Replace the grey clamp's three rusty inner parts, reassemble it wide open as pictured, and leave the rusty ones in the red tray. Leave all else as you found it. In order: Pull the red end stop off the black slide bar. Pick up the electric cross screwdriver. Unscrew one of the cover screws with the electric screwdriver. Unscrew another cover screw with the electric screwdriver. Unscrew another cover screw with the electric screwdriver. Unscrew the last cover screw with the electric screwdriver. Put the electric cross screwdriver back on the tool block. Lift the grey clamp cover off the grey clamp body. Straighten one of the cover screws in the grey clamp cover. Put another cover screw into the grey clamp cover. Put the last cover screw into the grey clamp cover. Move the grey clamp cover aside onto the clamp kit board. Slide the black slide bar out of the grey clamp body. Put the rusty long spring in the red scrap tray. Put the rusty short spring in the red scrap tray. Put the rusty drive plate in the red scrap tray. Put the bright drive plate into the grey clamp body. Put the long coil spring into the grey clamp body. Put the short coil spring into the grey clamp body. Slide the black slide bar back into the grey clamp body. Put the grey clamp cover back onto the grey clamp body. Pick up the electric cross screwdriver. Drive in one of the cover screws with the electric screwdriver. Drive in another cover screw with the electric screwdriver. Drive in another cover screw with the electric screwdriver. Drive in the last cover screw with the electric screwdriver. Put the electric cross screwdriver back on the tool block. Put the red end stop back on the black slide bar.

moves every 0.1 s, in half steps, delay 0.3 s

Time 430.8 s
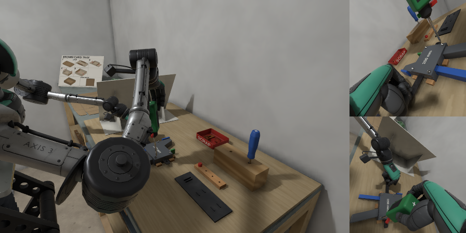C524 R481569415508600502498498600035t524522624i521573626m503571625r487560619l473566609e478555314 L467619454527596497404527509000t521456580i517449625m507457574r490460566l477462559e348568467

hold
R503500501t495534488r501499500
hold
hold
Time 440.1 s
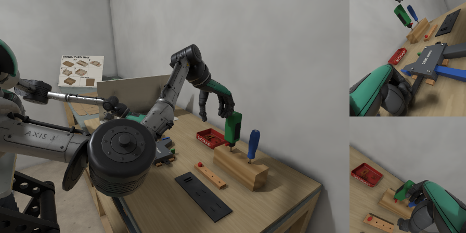C524 R533569402506600500588495547048t515514624i521579626m504576626r487576621l472578610e481547315 L467619454526597497404526509000t521456580i517449625m507457574r490460566l477462559e348568467

R481608515502494505500t501505499i500495499m500498499
R483598512502496504500t500502500i500499500m500499500
R489584509501498502500t500505500i500497500m500498500
R494566505501498502500t500499500i500501500m500501500 Li499496501
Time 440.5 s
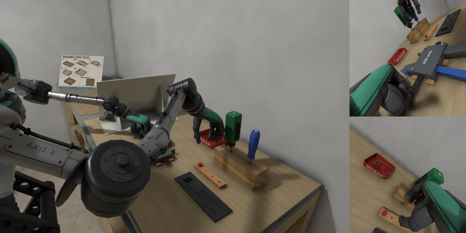C524 R529593405501600499586499551039t515519625i521573626m504573625r487573621l472575609e477556314 L467619454526596497404526509000t521456580i517450625m507457574r490460566l477462559e349568467

R496550502m500501500
R500528500
Li499497500
hold
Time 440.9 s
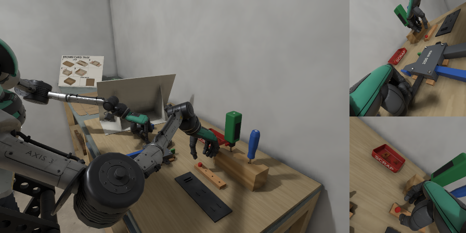C524 R526609407499600500585501553034t515522624i521571625m504572625r487573621l472575609e474563315 L467619454526596497404526509000t521456580i517450625m507457574r490460566l477462559e349568467

hold
Li499498500
R500500500
R500512500
R500526500
R499532503499498498500e496504502
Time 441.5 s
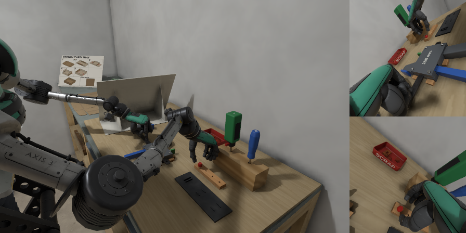C524 R526612407500600500585500553036t515521624i521572625m504572625r487573621l472575609e473564315 L467619454526596497404526509000t521456580i517450625m507457574r490460566l477462559e349568467

R499528503 Li499497500
R500516500
hold
hold
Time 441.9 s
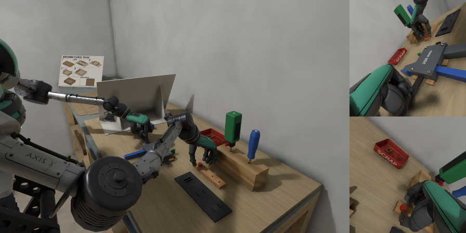C524 R526617407500600500585500553036t515521624i521572625m504572625r487573621l472575609e473565315 L467619454526596497404526509000t521456580i517450625m507457574r490460566l477462559e349568467

Rt500502500i500498500m500497500r500498500l500498500
Rt500505500i500496500m500495500r500495500l500496500
Ri500496500m500495500l500495500
Rt500504500i500496500m500495500r500495500l500495500 Li499496500
Rt500503500i500496500m500495500r500495500l500495500
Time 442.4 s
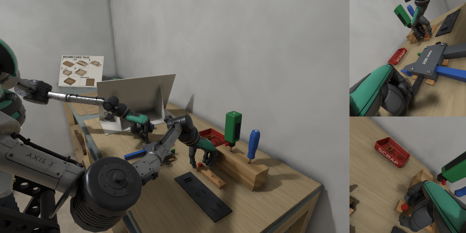C524 R526618407500600500585500553035t515521624i521572625m504572625r487573621l472574609e472565315 L467619454526596497404526509000t521456580i517450625m507457574r490460566l477462559e349568467

Rt500503500i500496500m500495500r500495500l500495500
Rt500504500i500496500m500495500r500495500l500495500
Rt500504500i500496500m500495500r500495500l500494500
Rt500504500i500496500m500495500r500495500l500494500
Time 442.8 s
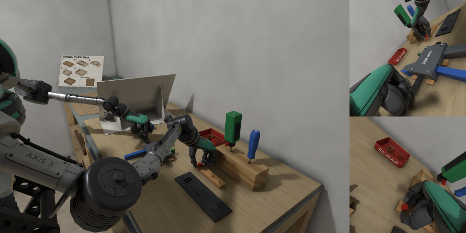C524 R526618407500600500585500553024t515527624i521566625m504565625r487566621l472568609e472565315 L467619454526596497404526509000t521456580i517450625m507457574r490460566l477462559e349568467

Rt500504500i500496500m500495500r500495500l500494500
Rt500504500i500501500m500495500r500495500l500494500
Rt500504500i500501500m500494500r500495500l500494500
Rt499500500i500498500m500499500r500496500l501497500
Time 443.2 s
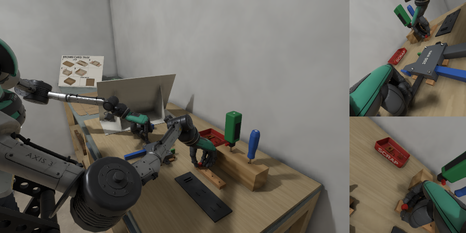C524 R526618407500600500585500553014t515531624i521562625m504559625r487560621l472561609e472565315 L467619454526596497404526509000t521456580i517450625m507457574r490460566l477462559e349568467

Rt500507498i500494499m500498498
Rt501513495i499491497m501497497 Li499496501
Rm501496497
Rt501513496i499491498m501495498r500499500l500499500
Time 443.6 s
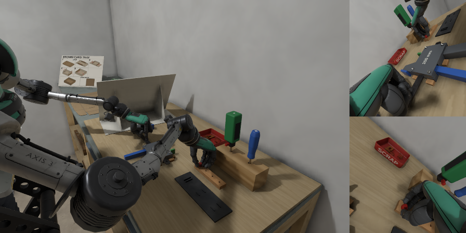C524 R527618407500600500585500553010t515534625i521562626m504555626r487554622l472554610e472565315 L467619454526596497404526509000t521456580i517450625m507457574r490460566l477462559e349568467

Li499495501
Ri500491497
Rt501512496
hold
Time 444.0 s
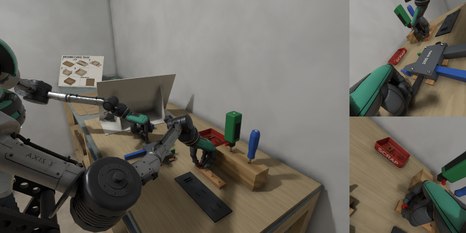C524 R526618407500600500585500553007t516536624i521561626m504555625r487552622l473554610e472565315 L467619454526596497404526509000t521456580i517449625m507457574r490460566l477462559e349568467

hold
R501490502
R501480502
R500472500t501513495i499491497
